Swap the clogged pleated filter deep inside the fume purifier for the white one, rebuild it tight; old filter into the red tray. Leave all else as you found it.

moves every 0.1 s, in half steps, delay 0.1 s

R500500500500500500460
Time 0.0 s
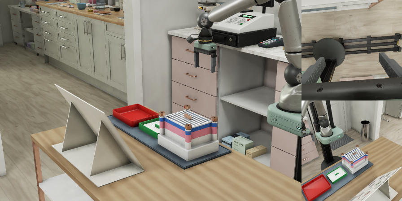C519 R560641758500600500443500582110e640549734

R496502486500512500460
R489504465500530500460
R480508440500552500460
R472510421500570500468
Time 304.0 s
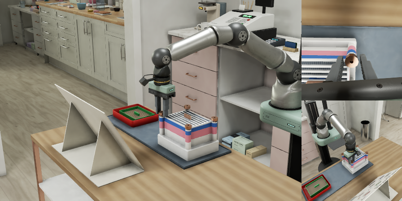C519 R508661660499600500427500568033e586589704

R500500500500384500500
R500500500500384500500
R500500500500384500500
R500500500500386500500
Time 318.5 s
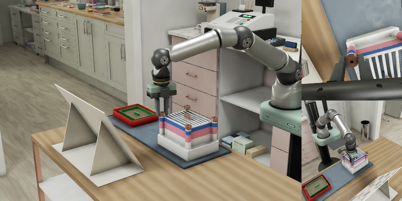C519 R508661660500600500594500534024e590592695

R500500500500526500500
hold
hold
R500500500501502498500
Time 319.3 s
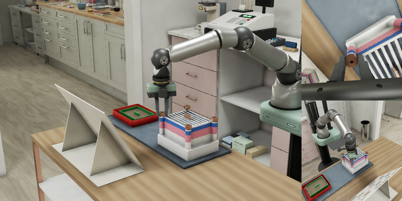C519 R508661660500600500599500515024e590592694

R500500500500524500500
hold
hold
R500500500500502500514
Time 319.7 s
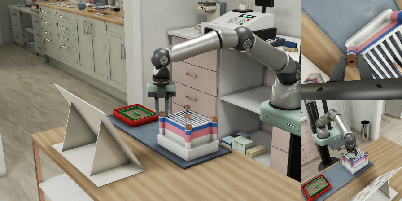C519 R508661660500600500600500501024e591592694

hold
hold
hold
R500498500
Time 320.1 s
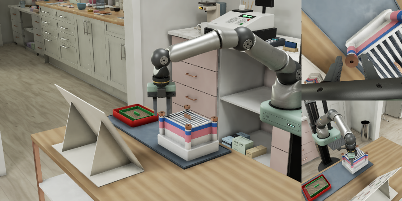C519 R508661660500600500600500501038e591592694

R500484500500498500500
R503468503500492500540
R515458511500472500540
R531456521500448500540
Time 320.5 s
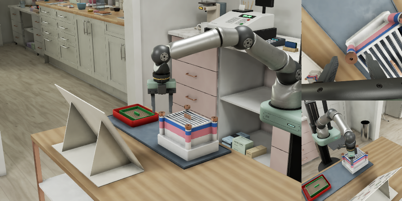C519 R508657661500600500600500506071e591591694

R550452534500424500522
R563448545500406500500
R569446551500400500500
R572450550501398498500
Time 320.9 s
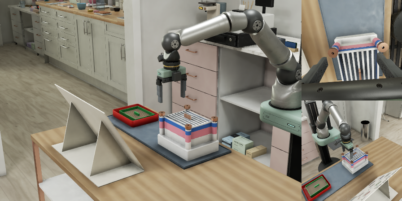C519 R520646669500600500578500562100e601576701

R570454549503400499500
R566456548502406501500
R553464537500426500500
R537476527501448498500
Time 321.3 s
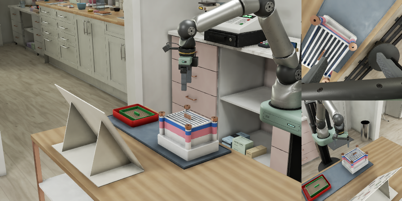C519 R535636679499600500517500599100e615561714

R519490513501472498500
hold
hold
R500500500501500498500
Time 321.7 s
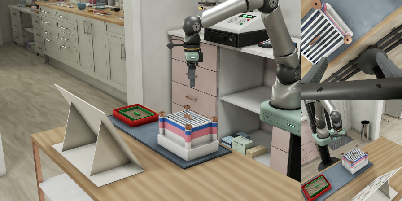C519 R538634682499600500499500600100e619557719

R500500500
hold
hold
hold
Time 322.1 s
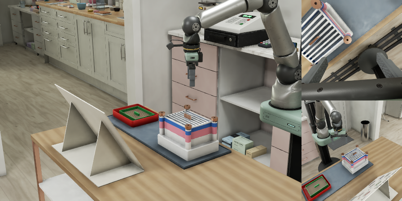C519 R538634682500600500499500600100e619557719

hold
hold
hold
hold
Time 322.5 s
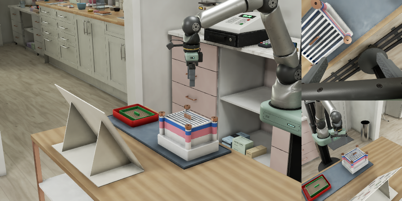C519 R538634682500600500499500600100e619557719

hold
hold
hold
hold
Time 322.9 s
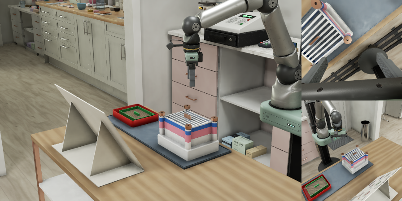C519 R538634682500600500499500600100e619557719

done
